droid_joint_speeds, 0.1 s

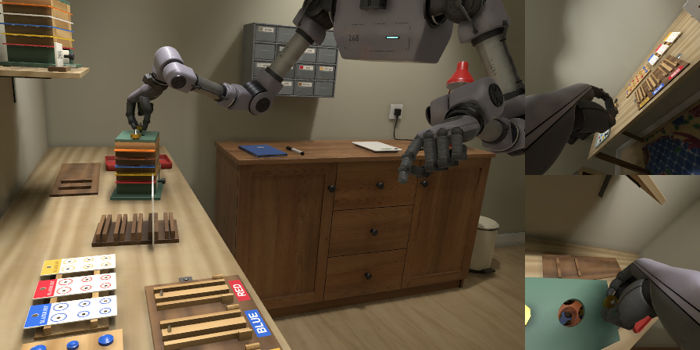R joints 18 26 89 -9 -93 65, 502 -535 195, 0 0 -100, 32 -95 0, 22, tips 16 29 124, 22 65 125, 5 66 126, -11 40 62, -27 38 56. L joints -15 27 124 2 -48 3, 472 388 220, 43 30 -85, -90 25 -36, 0, tips 32 -78 94, 26 -110 121, 5 -40 64, -11 -38 59, -27 -36 54. Torso joints 614. Base. Camera 1122 654 396, -68 -69 -26, -72 69 5

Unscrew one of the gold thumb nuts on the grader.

[-0.52, 0.62, 0.50, 1.16, 0.78, -1.10, 0.94, 0.000, 0.018, 0.002, 0.000, 0.000, 0.000, 0.000, 0.000, 0.000, 0.000, 0.000, -0.016, 0.000, 0.000, 0.000, 0.01, 0.00, 0.00, 0.00, 0.00, 0.00, 1.00, 0.000, 0.000, 0.000, 0.000, 0.000, 0.000, 0.000, 0.000, 0.000, 0.000, 0.000, 0.000, 0.000, 0.000, 0.000, 0.000, 0.000, 0.000, 0.00]
